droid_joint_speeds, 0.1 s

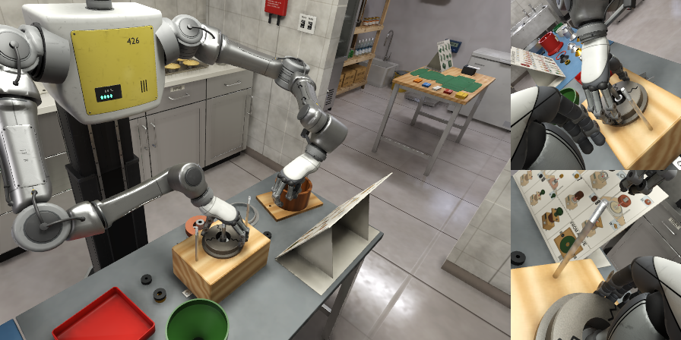R joints 38 20 -79 110 9 -72 61, 470 92 149, -1 1 -100, 82 58 -1, 101, tips 9 -9 133, 25 107 136, 7 110 135, -12 107 131. L joints 45 63 -50 105 105 -68 -60, 560 258 264, 0 0 -100, 17 99 0, 46, tips 13 -20 134, 25 -81 136, 7 -82 135, -11 -43 71. Torso joints 889. Base. Camera 972 -403 865, -53 64 -56, 72 68 10

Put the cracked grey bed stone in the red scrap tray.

[0.08, 0.00, 0.09, 0.18, 0.11, -0.21, -0.02, 0.17, 0.000, 0.000, 0.000, 0.000, 0.000, 0.000, 0.000, 0.000, 0.000, 0.000, 0.000, 0.000, 0.00, 0.00, 0.00, 0.00, 0.00, 0.00, 0.00, 0.56, 0.000, 0.000, 0.000, 0.000, 0.000, 0.000, 0.000, 0.000, 0.000, 0.000, 0.000, 0.000, 0.001, 0.000, 0.000, 0.00]
